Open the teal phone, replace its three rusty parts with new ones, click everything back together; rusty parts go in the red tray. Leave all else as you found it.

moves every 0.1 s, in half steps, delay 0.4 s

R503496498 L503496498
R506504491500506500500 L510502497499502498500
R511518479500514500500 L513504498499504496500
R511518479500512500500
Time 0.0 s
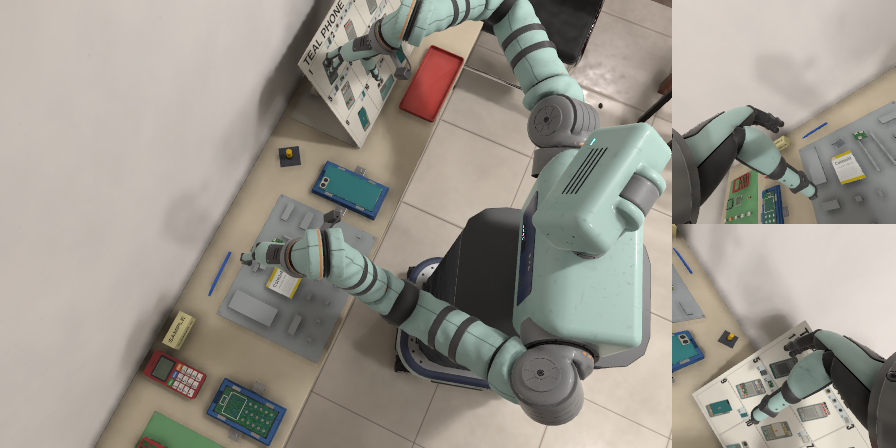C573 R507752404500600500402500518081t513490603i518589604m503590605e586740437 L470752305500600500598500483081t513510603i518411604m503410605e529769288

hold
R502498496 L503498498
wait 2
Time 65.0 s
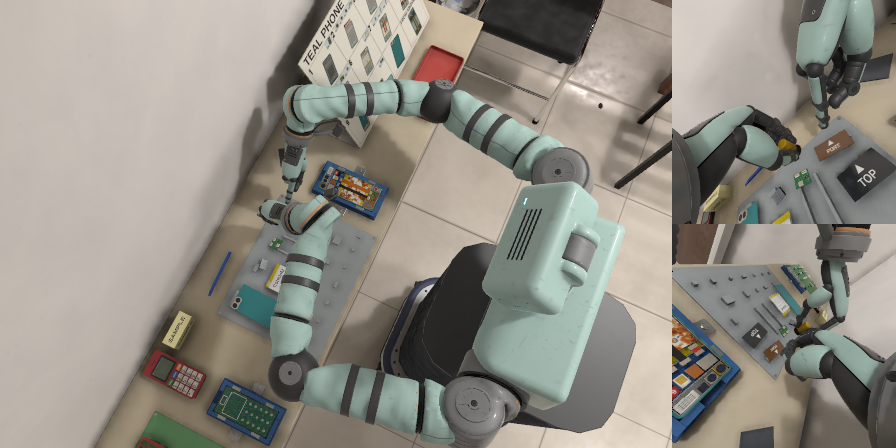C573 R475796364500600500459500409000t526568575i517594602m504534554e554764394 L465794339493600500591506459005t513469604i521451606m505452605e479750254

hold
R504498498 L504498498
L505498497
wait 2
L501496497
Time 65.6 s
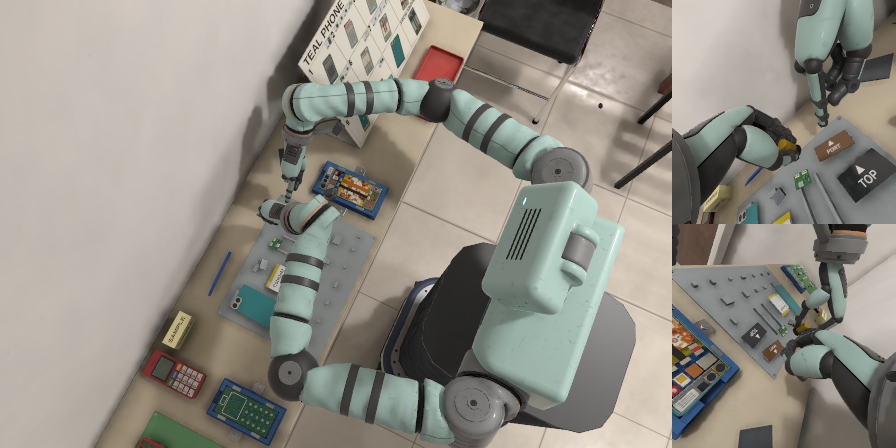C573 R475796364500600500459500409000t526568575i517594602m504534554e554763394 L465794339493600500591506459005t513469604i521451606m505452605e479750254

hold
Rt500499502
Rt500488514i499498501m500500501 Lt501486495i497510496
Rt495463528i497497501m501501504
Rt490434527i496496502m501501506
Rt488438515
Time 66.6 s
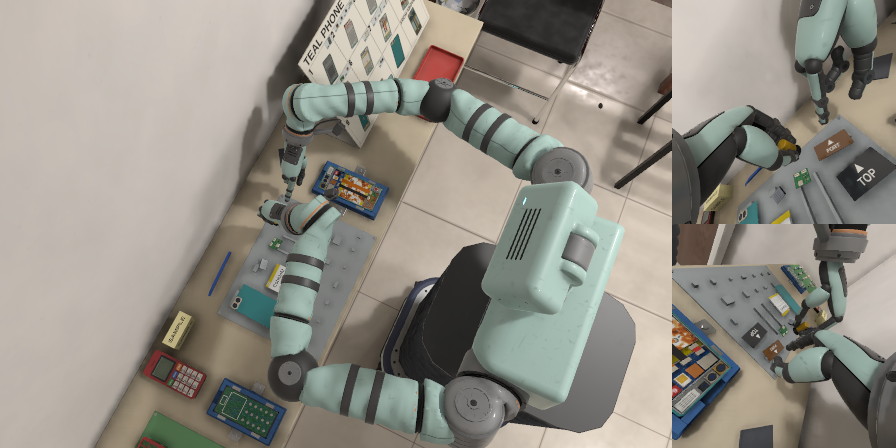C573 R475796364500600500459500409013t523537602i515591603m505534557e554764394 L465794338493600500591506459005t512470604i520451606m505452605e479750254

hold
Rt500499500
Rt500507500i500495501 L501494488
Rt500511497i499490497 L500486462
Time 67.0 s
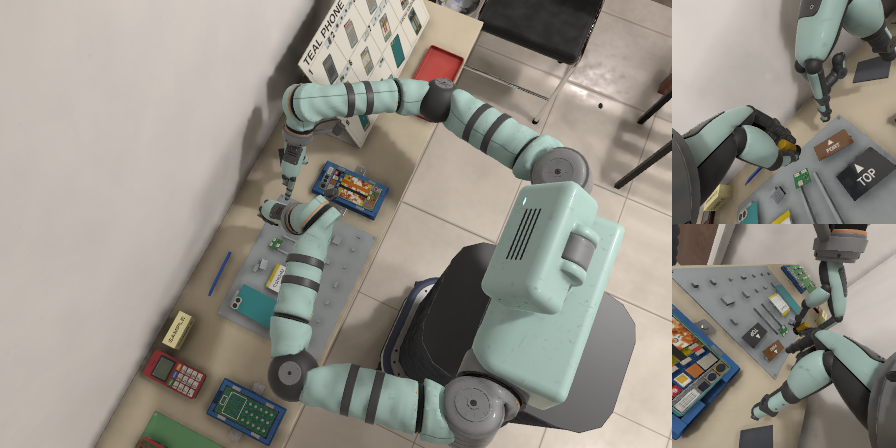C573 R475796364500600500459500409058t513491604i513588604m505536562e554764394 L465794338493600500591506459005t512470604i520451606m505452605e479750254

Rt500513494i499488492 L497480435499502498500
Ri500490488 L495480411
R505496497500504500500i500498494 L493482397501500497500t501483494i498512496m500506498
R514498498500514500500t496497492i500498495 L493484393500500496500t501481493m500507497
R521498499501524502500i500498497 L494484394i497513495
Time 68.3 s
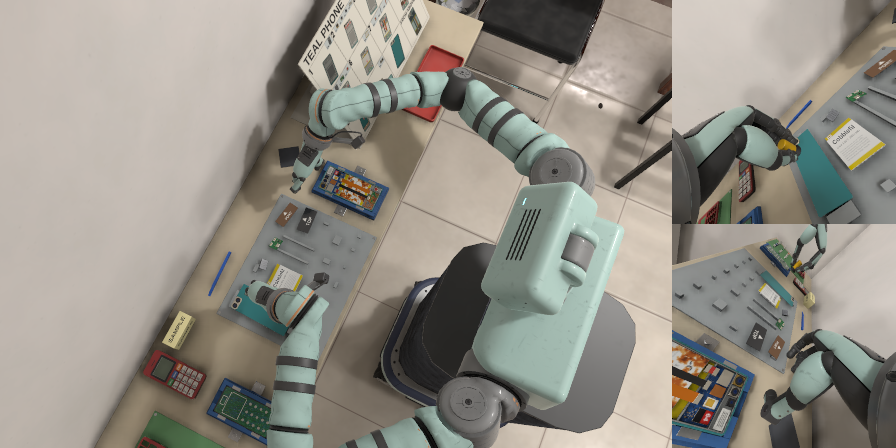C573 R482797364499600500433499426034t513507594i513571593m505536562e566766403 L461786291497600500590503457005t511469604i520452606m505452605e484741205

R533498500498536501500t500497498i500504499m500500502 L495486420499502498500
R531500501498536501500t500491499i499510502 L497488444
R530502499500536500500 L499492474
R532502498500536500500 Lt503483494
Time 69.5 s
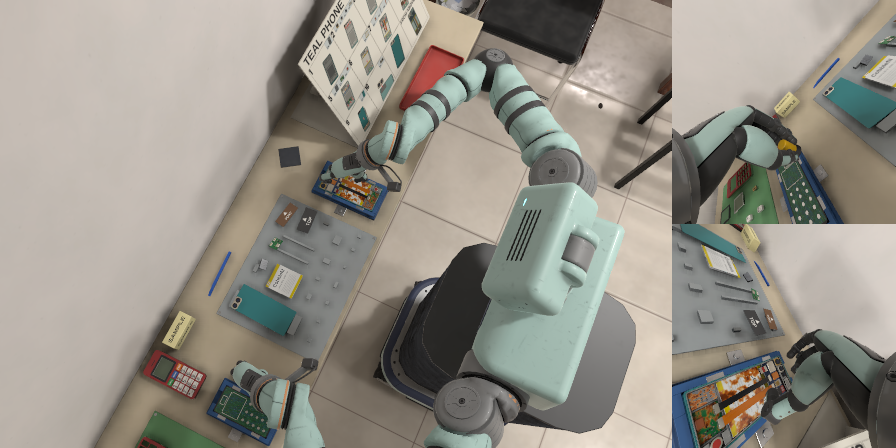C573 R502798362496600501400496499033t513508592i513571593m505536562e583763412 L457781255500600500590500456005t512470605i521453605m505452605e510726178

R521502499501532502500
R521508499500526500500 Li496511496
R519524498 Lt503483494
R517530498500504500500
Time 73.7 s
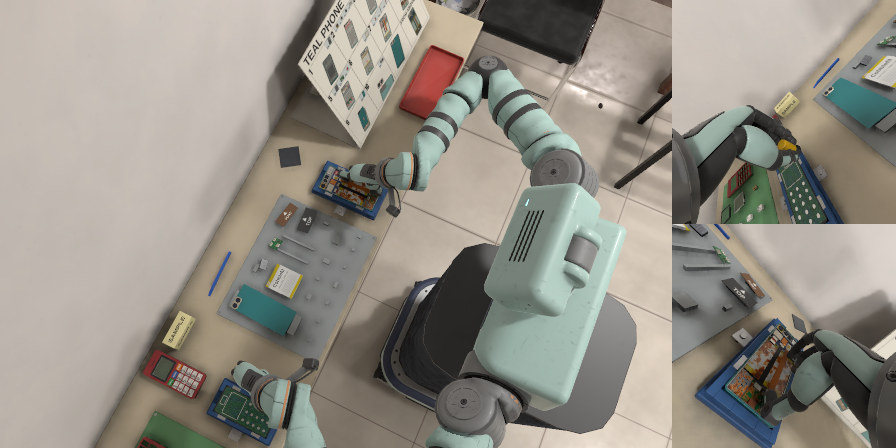C573 R512806362496600502410495543033t513507593i513570593m505536562e581767411 L457781255499600500590500456005t512470604i520452605m505452605e510726178

hold
Rt500495502
R502496499500498500500t501504499i500498498
R502496499500492500500t502511499i501492499
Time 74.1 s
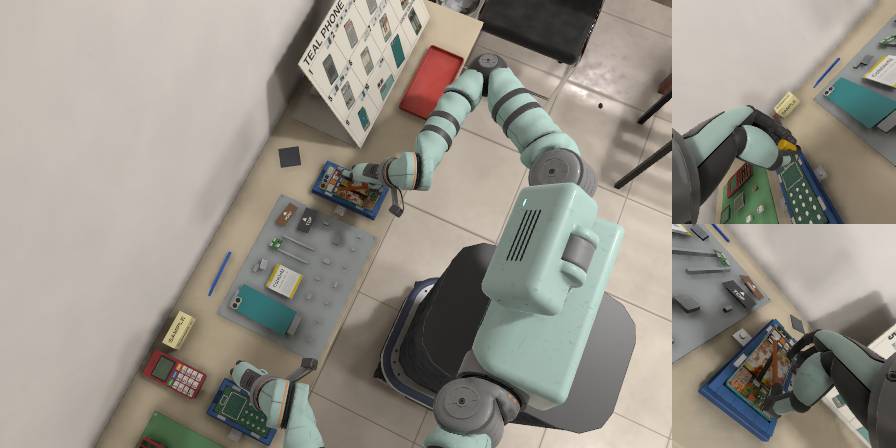C573 R513805362496600502410495544027t512514589i513570593m505536562e581766411 L457782255500600500590500456005t512470604i520452605m505452605e510726178

R503496501501486502500i501489499
R503498501501482502500t501510500i501488500
R503498501500480500500i501489500
R503496501500478500500t501505500i501495500
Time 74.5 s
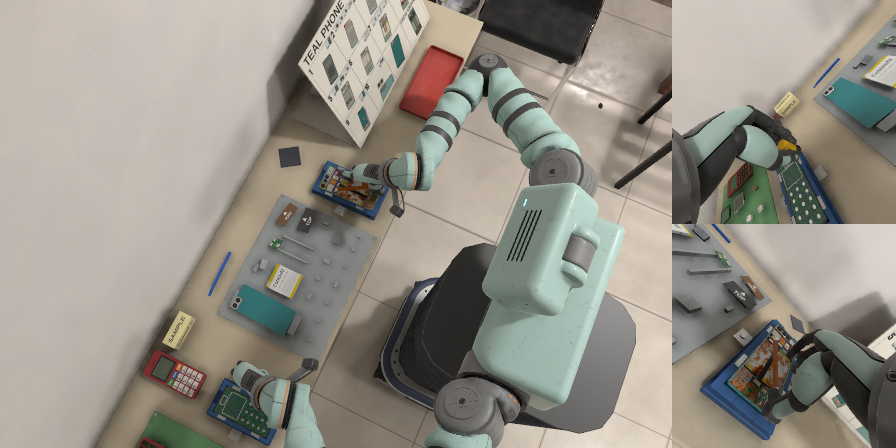C573 R513804362496600502410495543031t513509592i513570592m505536562e581766411 L457781255499600500590500456005t512470604i520452605m505452605e510726178

R502498499500478500500t500503500i500496500
R502498499500480500500t500497499i501496498
R503496501498480501500t500505496i502487494m500500498
R503496501498480501500t500501500i500499500m500501500
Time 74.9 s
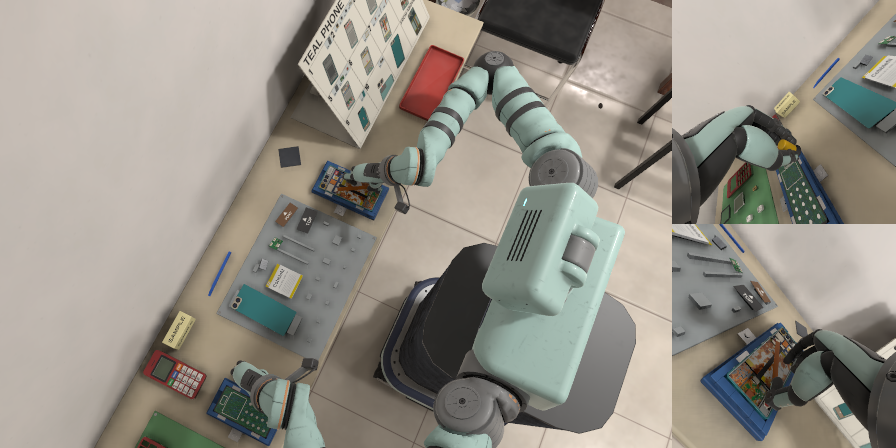C573 R513804362495600502405495531012t514522591i514557592m505536562e585765412 L457781255500600500590500456005t512470604i520452605m505452605e510726178

R503498501500480500500t500502500m500500501
R503498501500480500500t500500502i499506503m500500501
R502498499500480500500
R502496499500478500500
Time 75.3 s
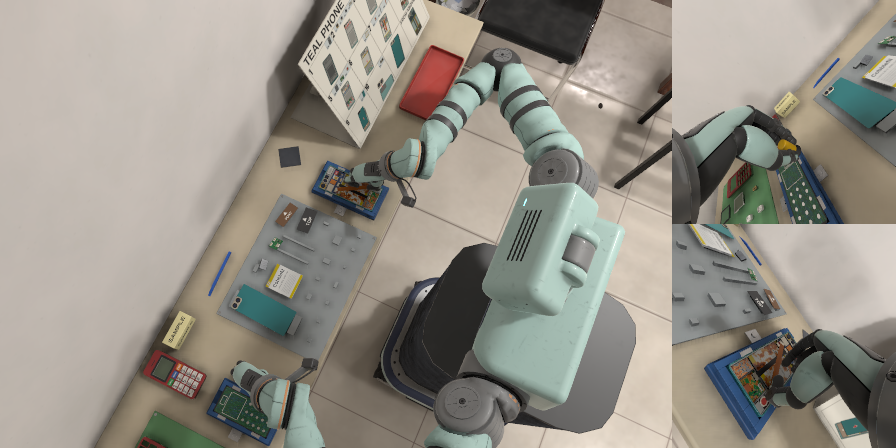C573 R513804362495600501401495515007t514524590i515550590m505536562e589764414 L457781255500600500590500456005t512470604i520452605m505452605e510726178

R502496499500478500500
R503498501500480500500
R503498501500480500500
R504498498500480500500
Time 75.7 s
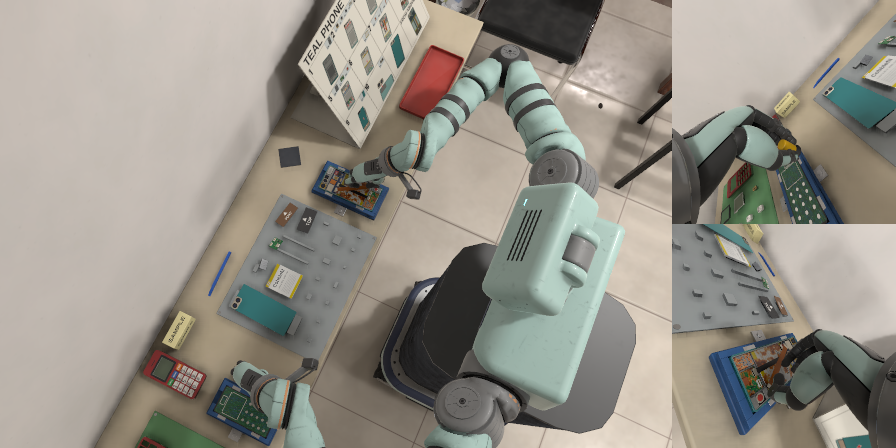C573 R513804362495600500400495500006t515526591i515552591m505537562e592763415 L457781255500600500590500456005t512470604i520452605m505452605e510726178

R502498499500480500500
R503496501500478500500
R503496501500478500500
R502498499498480501500
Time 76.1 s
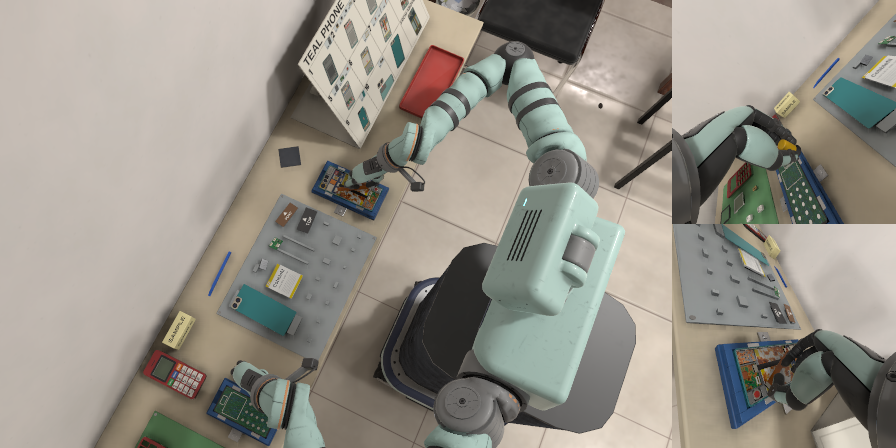C573 R513804362495600500401495483006t515526591i515553592m505537562e594761415 L457781255500600500590500456005t512470604i520452605m505452605e510726178

R502498499498480501500
R503496501500480500500
R503496501500480500500
R502498499500480500500
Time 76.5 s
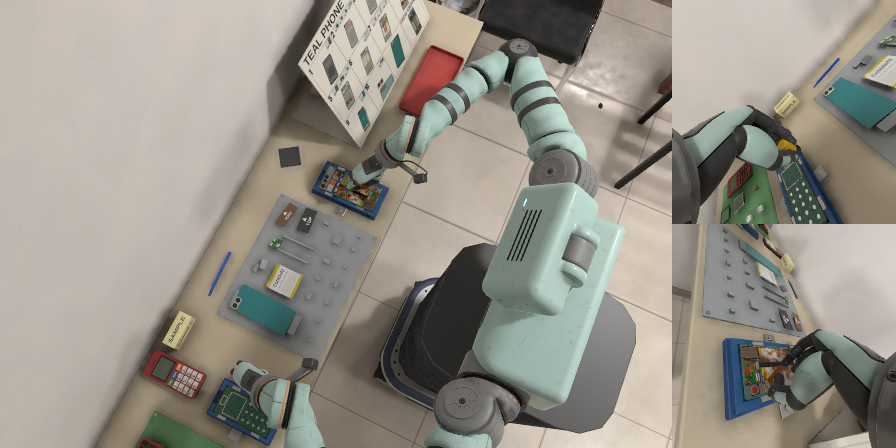C573 R513804362495600499406495468006t515526591i515553592m505537562e595760416 L457781255500600500590500456005t512470604i520452605m505452605e510726178

R502498499500480500500
R502498499500478500500
R502496499500478500500
R503496501500480500500
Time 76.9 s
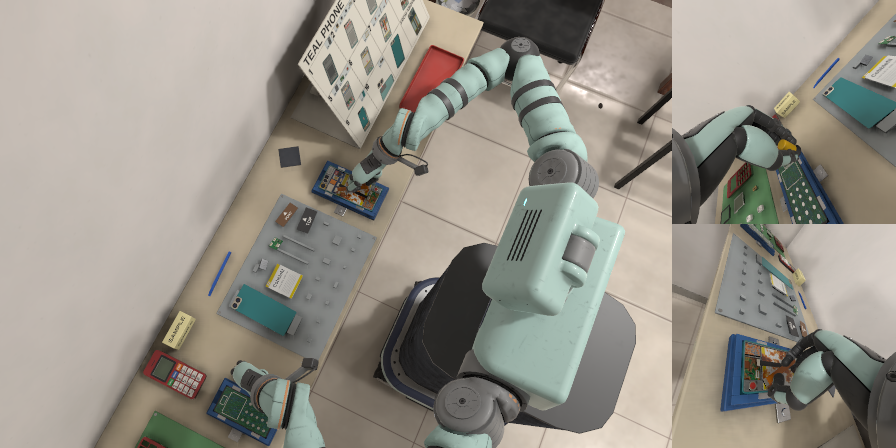C573 R513804362496600498412495453006t515526591i515553592m505537562e596759416 L457781255500600500590500456005t512470604i520452605m505452605e510726178

R503498501500480500500
R502498499500480500500
R502498499500480500500
R502498499500480500500
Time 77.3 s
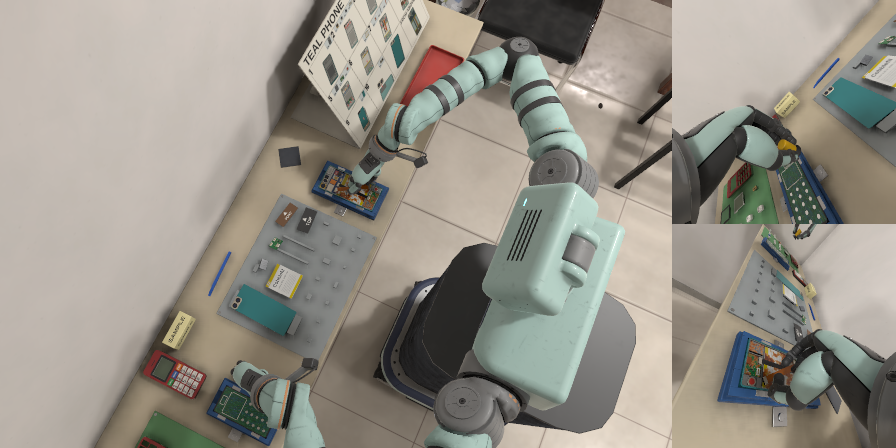C573 R513804362496600497421495439006t515526591i515553592m505537562e595759416 L457781255500600500590500456005t512470604i520452605m505452605e510726178

R502496499500480500500
R502496499500478500500
R502498499500478500500
R502498499500480500500
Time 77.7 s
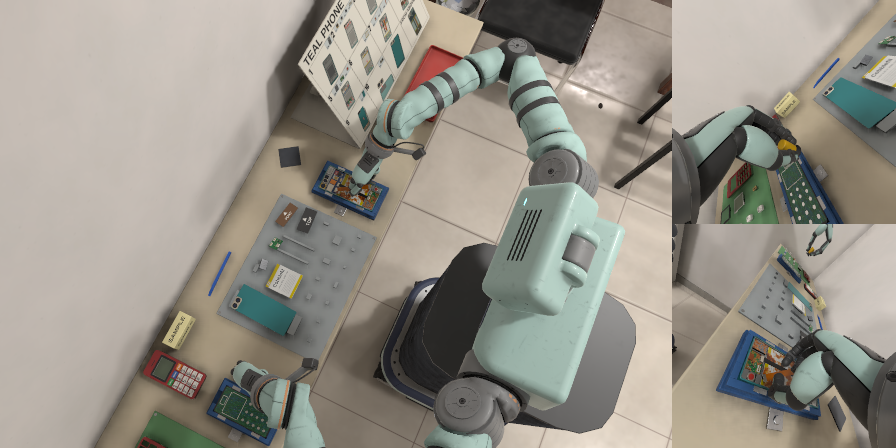C573 R513804362497600496431495428006t515526591i515553592m505537562e594759416 L457781255500600500590500456005t512470604i520452605m505452605e510726178

R503496501503480501500
R503496501503480501500
R502498499500480500500
R502498499500480500500
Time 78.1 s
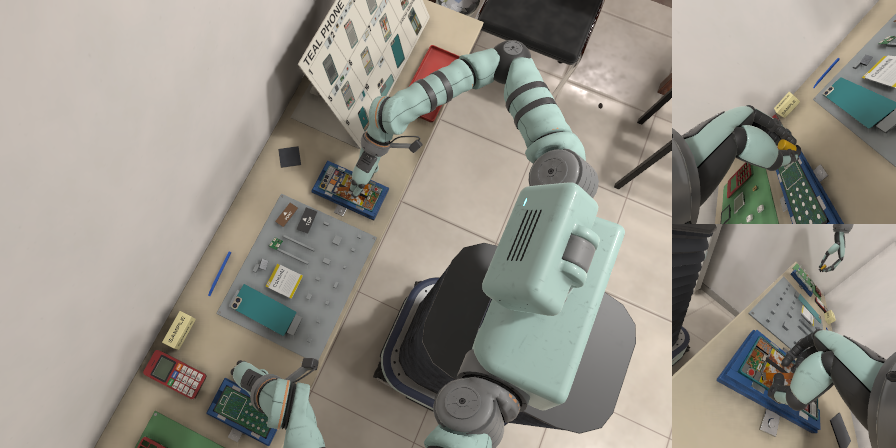C573 R513804362497600496442495419006t515526591i515553592m505537562e591761415 L457781255500600500590500456005t512470604i520452605m505452605e510726178

R503498501500480500500
R502498499500478500500
R502498499500478500500
R503496501500480500500
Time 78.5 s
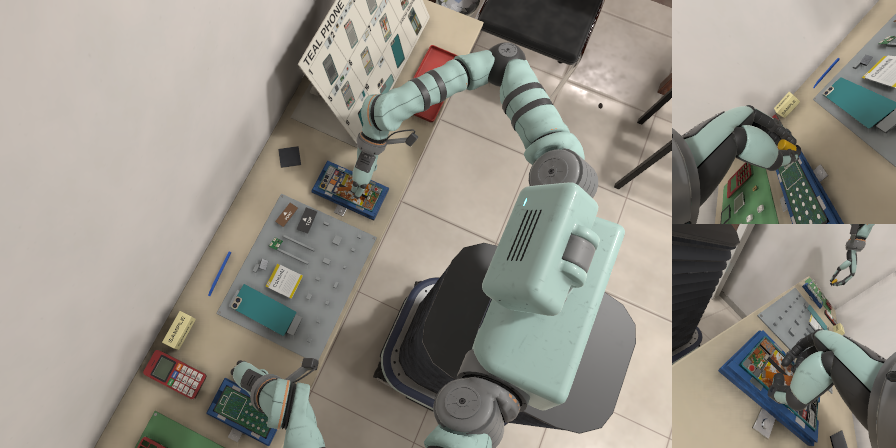C573 R513804362498600496457495410006t515526591i515553592m505537562e589762414 L457781255499600500590500456005t512470604i520452605m505452605e510726178

R502496499500480500500
R502498499500480500500
R503498501500480500500
R502496499502480499500
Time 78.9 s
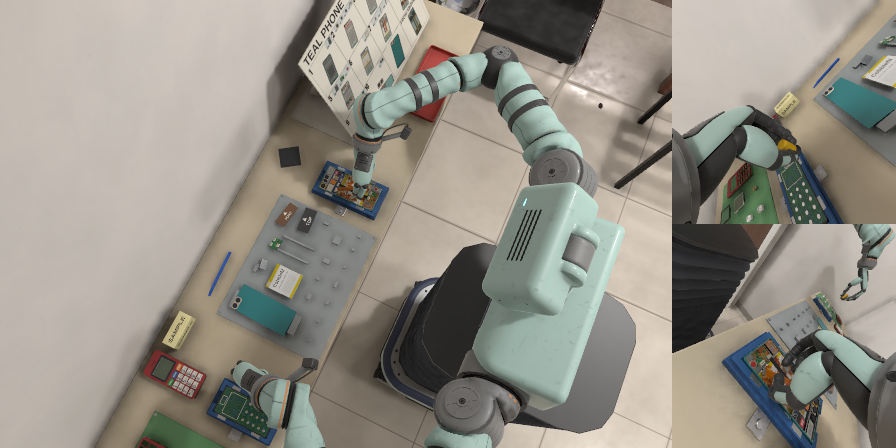C573 R513805362498600496473495404006t515526591i515553592m505537562e585762413 L457781255500600500590500456005t512470604i520452605m505452605e510726178

R502496499502480499500
R502498499500482500500
R502498499500484500500
hold
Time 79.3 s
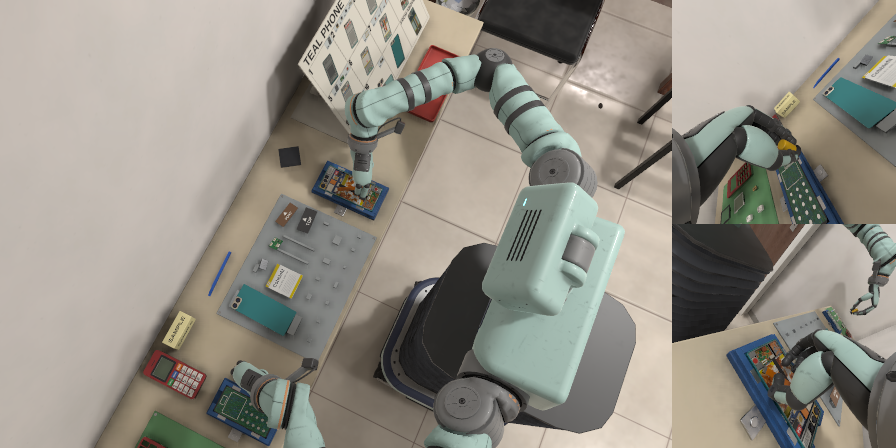C573 R513804362499600495488495401006t515526591i515553592m505537562e582763412 L457781255500600500590500456005t512470604i520452605m505452605e510726178

R503498501500498500500
hold
hold
hold
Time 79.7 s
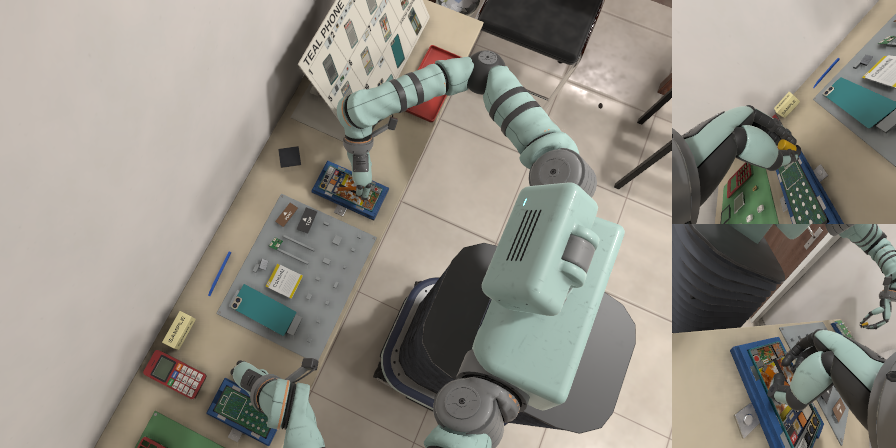C573 R513804362500600496502496400006t515526591i515553592m505537562e578763411 L457781255500600500590500456005t512470604i520452605m505452605e510726178

hold
R503506501500498500500
R503514501
R502512499
R502508499
R502506499
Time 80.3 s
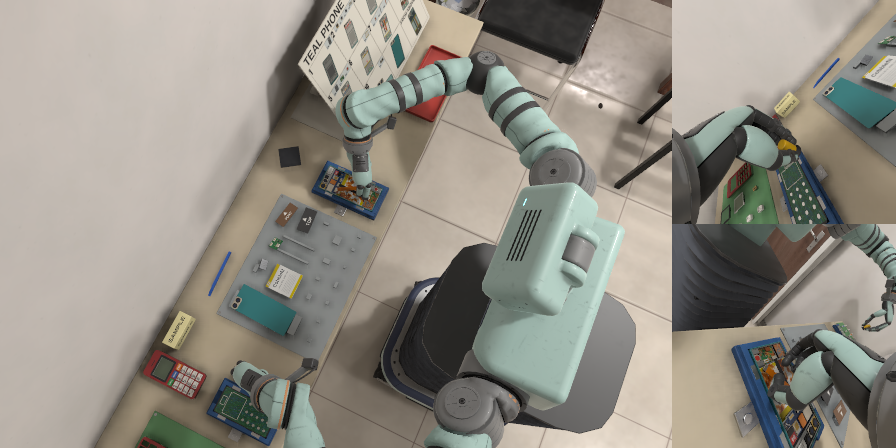C573 R513805362500600496503496400006t515526591i515553592m505537562e578763410 L457781255500600500590500456005t512470604i520452605m505452605e510726178

hold
R503502501
Rt500499500
hold
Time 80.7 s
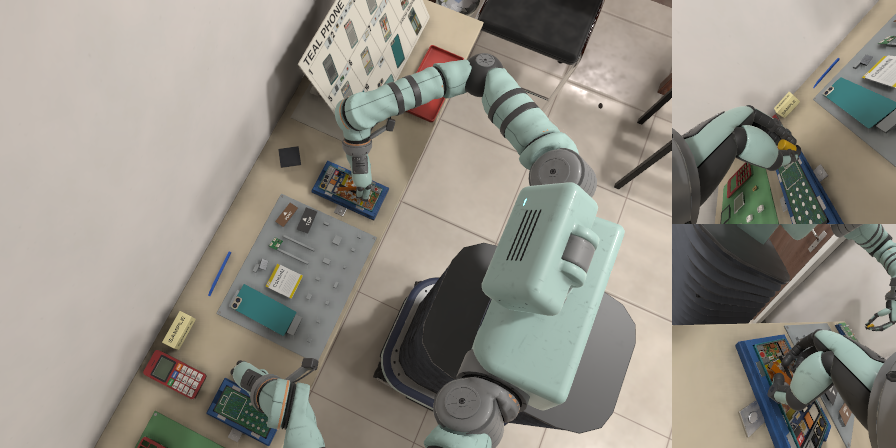C573 R513808362501600495504495400006t515526591i515553592m505537562e578765410 L457781255500600500590500456005t512470604i520452605m505452605e510726178

hold
Rt500502500i500497500
Rt500504501i500495500
hold
Ri501495500
R502500499t501503500i501495500
Rt500501500i500499500
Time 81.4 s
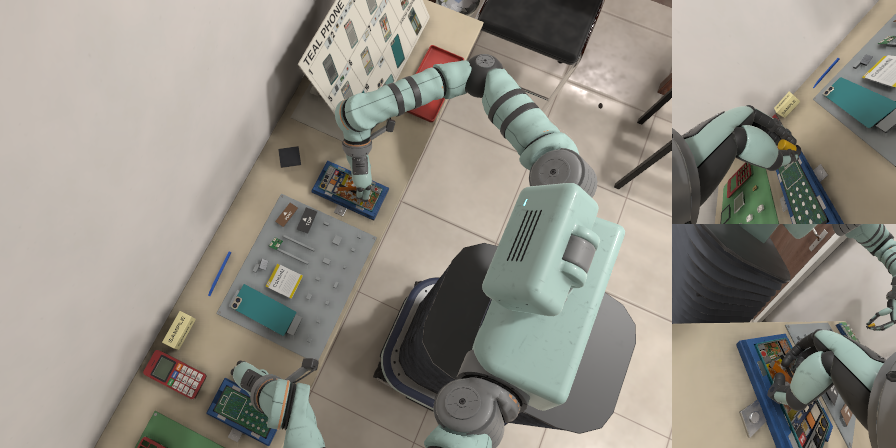C573 R513808362500600496504496400004t514527590i515551592m505537562e578765410 L457781255500600500590500456005t512470604i520452605m505452605e510726178

Rt501501499i500498499
Rt500503498i500497498m500500498
Rt501503498m500500497
Rt501504498i501496498
Rm500500497
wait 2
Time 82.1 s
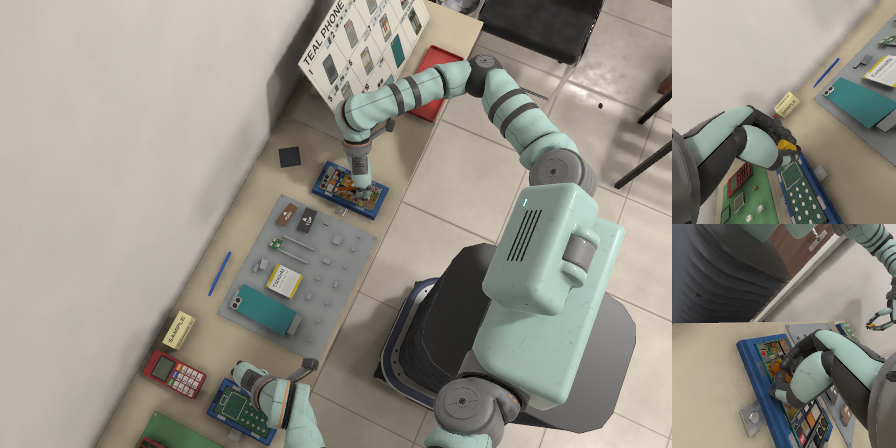C573 R513808362500600495504495400000t514529590i516547592m505537562e578765410 L457781255500600500590500456005t512470604i520452605m505452605e510726178

R503494501t500503500m500500497
R503488501
R503484501
R503484501
R502480499
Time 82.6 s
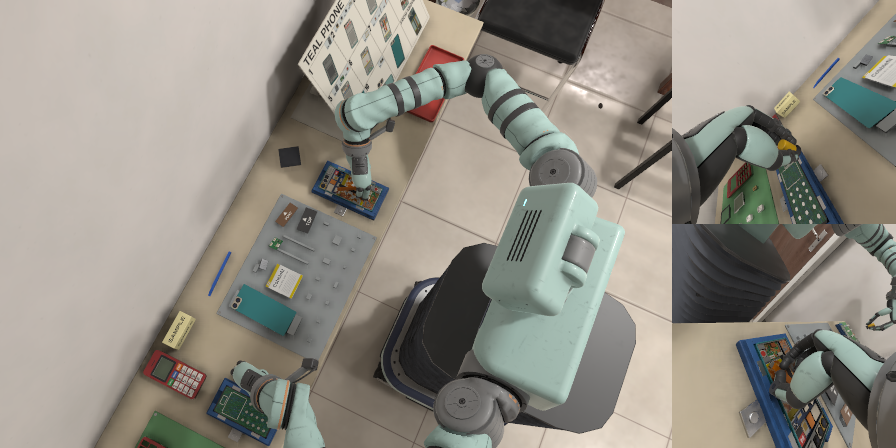C573 R513808362500600495504495400000t515530589i516546591m505537558e578765410 L457781255500600500590500456005t512470604i520452605m505452605e510726178

R502480499
R502486499
hold
hold
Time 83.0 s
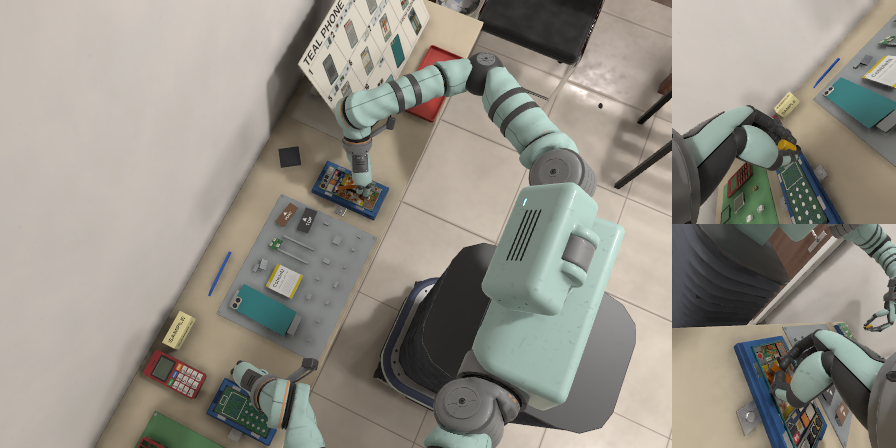C573 R513805362500600496504496400000t515530591i516546591m505537555e578764410 L457781255500600500590500456005t512470604i520452605m505452605e510726178

R503498501
hold
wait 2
R501498502
hold
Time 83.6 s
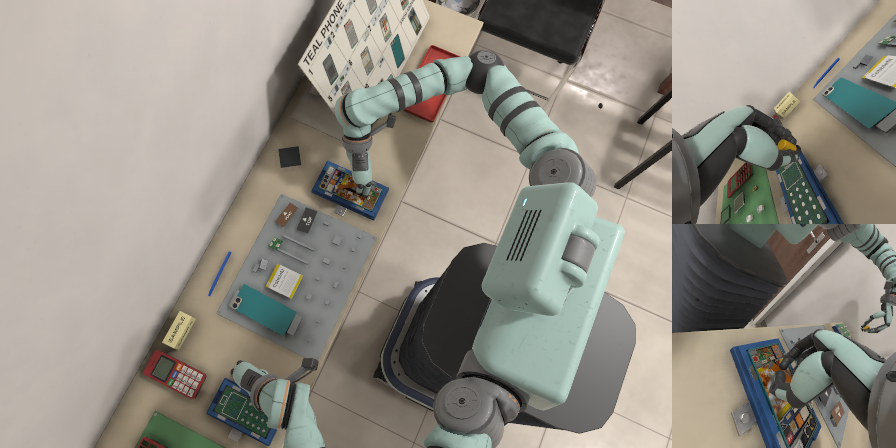C573 R513803362500600496504496400000t515530591i516546591m505537555e578762411 L457781255500600500590500456005t512470604i520452605m505452605e510726178

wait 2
R495482489501508502500
R485468474501516502500
R472474456500524500500
R461488441500530500500
R453494429498532501500
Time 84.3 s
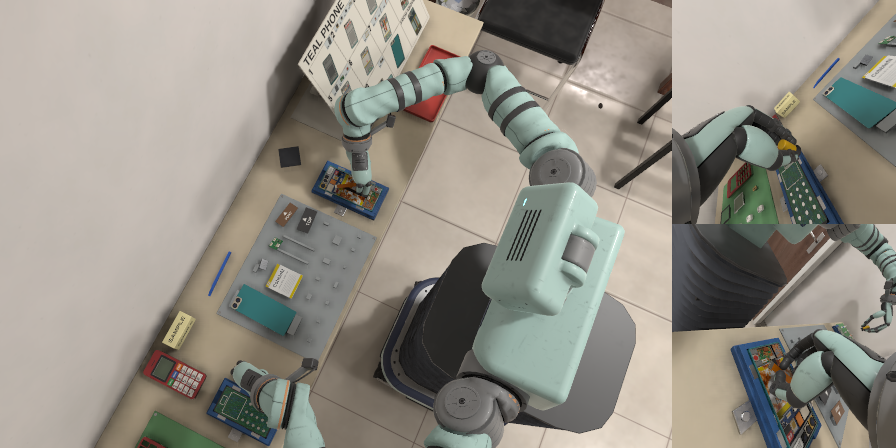C573 R513803362500600496504495400000t515530591i516546591m505537555e578762411 L457781255500600500590500456005t512470604i520452605m505452605e510726178

R448496423498532501500
R447498421499534503500
R449498422499534503500
R457504434498530501500
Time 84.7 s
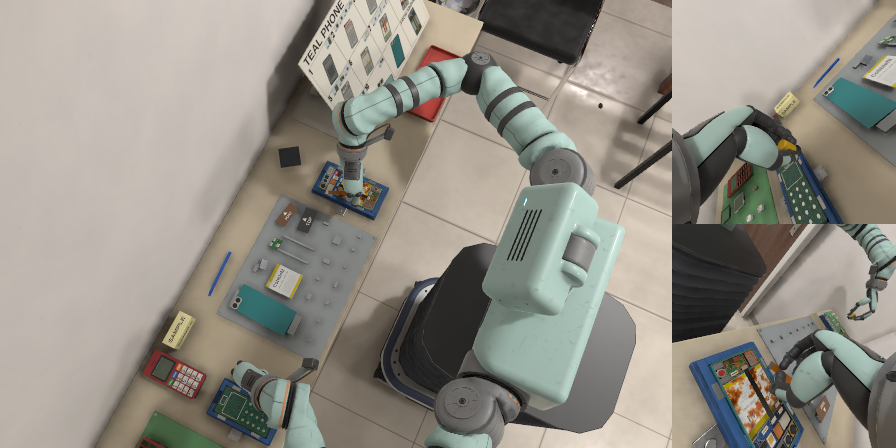C573 R507799353500600496487496401000t515530591i516546591m505537555e573761409 L457781255499600500590500456005t512470604i520452605m505452605e510726178

R468510451499526503500
R479520466501516502500
R487532477
R496538491
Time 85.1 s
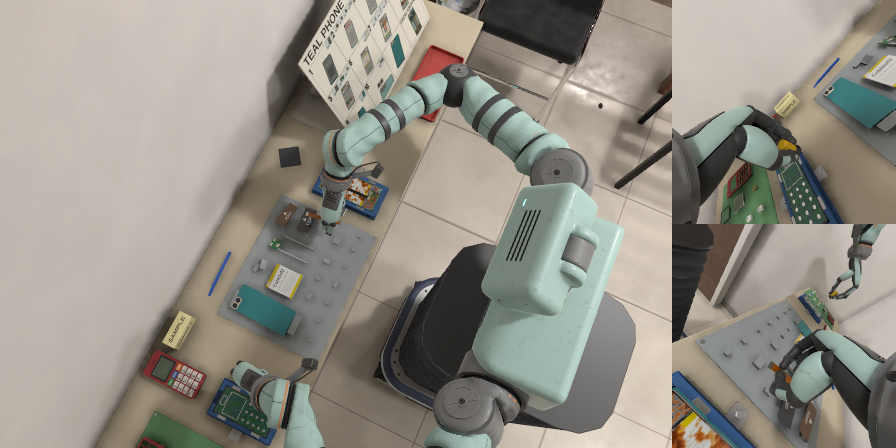C573 R494799336499600496463496407000t515530591i516546591m505537555e561762401 L457781255500600500590500456005t512470604i520452605m505452605e510726178

R501538497
R503522501
hold
hold
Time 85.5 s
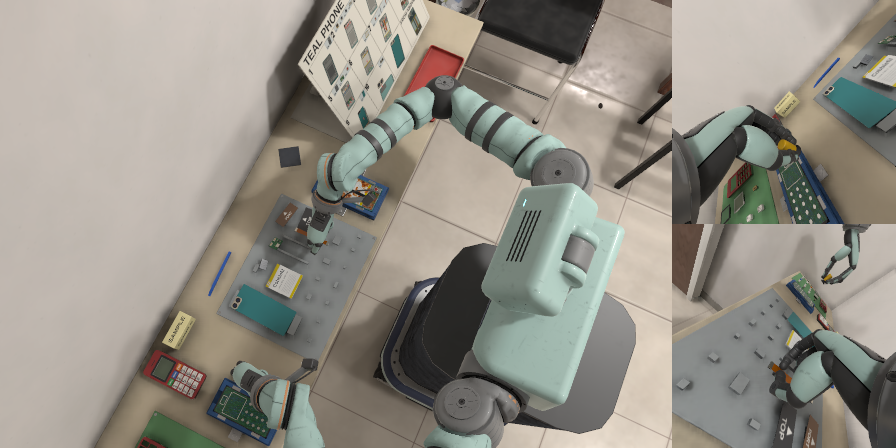C573 R488804328498600497452496412000t515530591i516546591m505537555e556764396 L457781255500600500590500456005t512470604i520452605m505452605e510726178

hold
R502502499499500503500
R500506500
R501506502
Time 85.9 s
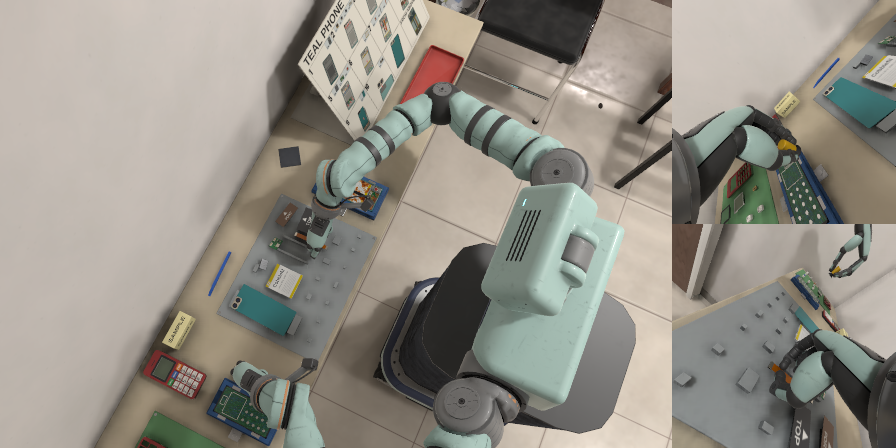C573 R488810328498600497452496412000t515530591i516546591m505537555e556768395 L457781255500600500590500456005t512470604i520452605m505452605e510726178

R503504501
hold
hold
hold
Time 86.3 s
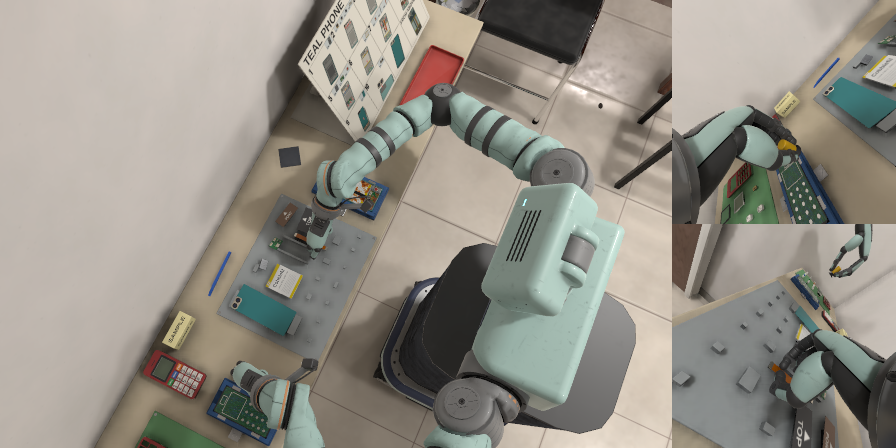C573 R488811327497600496452495412000t515530591i516546591m505537555e556769395 L457781255500600500590500456005t512470604i520452605m505452605e510726178

Rt500503498i500497499
Rt500500499i499501500m500500503
Rt500497500i499506500m500500505
Rt500495500i499508500m500499504
Rm500499503
